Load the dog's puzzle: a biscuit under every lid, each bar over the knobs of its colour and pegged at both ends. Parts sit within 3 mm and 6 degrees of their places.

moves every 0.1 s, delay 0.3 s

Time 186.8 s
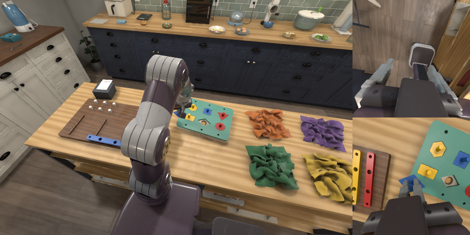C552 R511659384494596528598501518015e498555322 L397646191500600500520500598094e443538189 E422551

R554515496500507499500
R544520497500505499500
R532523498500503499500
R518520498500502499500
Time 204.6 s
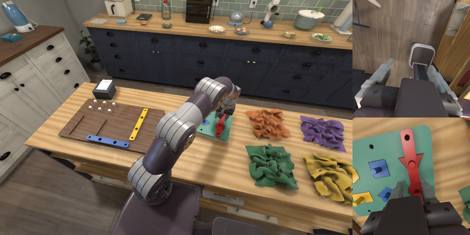C552 R564669383504599513594501465048e524575331 L396646190500600500520500598094e443538189 E422551

R443492498499498501500
R443495497499498501500
R442497497499498501500
R442498498499498501500
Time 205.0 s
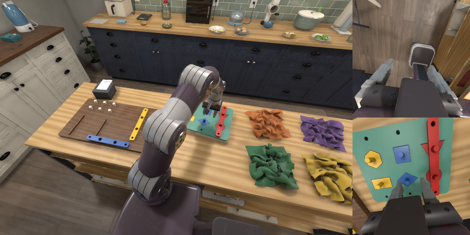C552 R543664383504599511594500467048e512565329 L397646191500600500520500598094e443538189 E422551

R442499498499498501500
R442499498499498501500
R443499498500498501500
R443499498500498501500
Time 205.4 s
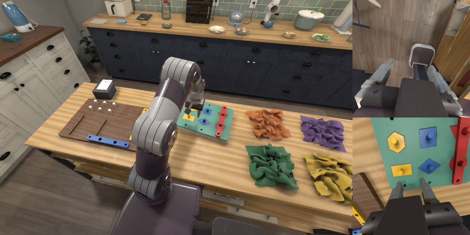C552 R520663382504599510595499470048e500559328 L397646191500600500520500598094e443538189 E422551

R443499497499498501500
R442500497499498501500
R442500498499497501500
R442500498
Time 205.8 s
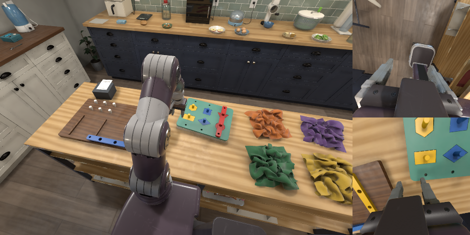C552 R496663381503600509596499472048e488556328 L397646191500600500520500598094e443538189 E422551

R443500497499498501500
R443501497499498501500
R443503498500498501500
R443505498500498501500
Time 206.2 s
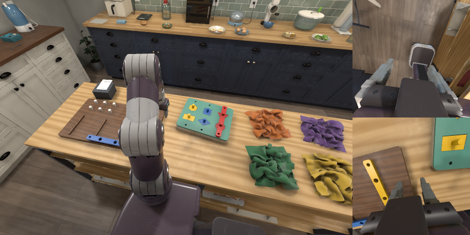C552 R473663380503600508597499475048e477556328 L397646191500600500520500598094e443538189 E422551

R450508498499498501500
R458510498
R472511499500499501500
R484510499
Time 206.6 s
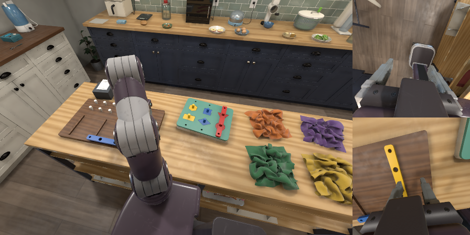C552 R451665379503600507597498477048e465559329 L397646191500600500520500598094e444538189 E422551

R494506499
hold
hold
hold
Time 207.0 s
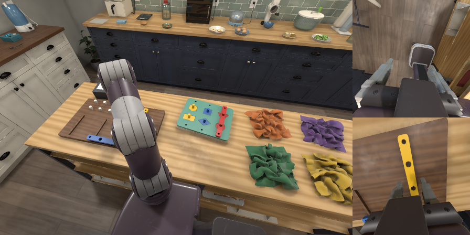C552 R443670379503600507598499478048e460563331 L397646191500600500520500598094e444538189 E422551

hold
hold
R501499499
R502499499
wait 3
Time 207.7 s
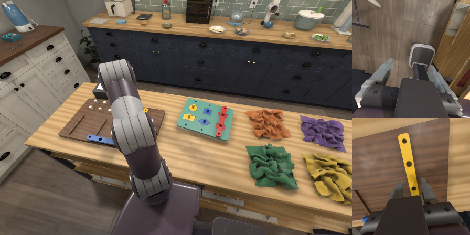C552 R443670379502600507598499478048e461563331 L397646191500600500520500598094e443538189 E422551

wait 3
R500503499
R500509499
R500516499
R500521499
R500521499
